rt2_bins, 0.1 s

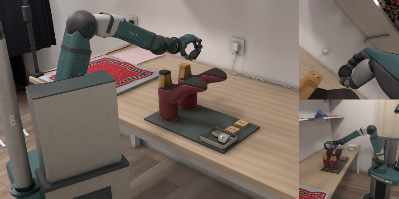R 239 -629 279, 15 -60 -79, 20 -76 62, 33, tips 16 22 124, 21 70 125, 4 70 125. Base. Camera -1144 278 852, 81 -40 -43, -46 -89 -4

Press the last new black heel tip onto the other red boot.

0 128 128 128 128 128 128 206 128 128 128 128 128 128 128 128 128 128 128 128
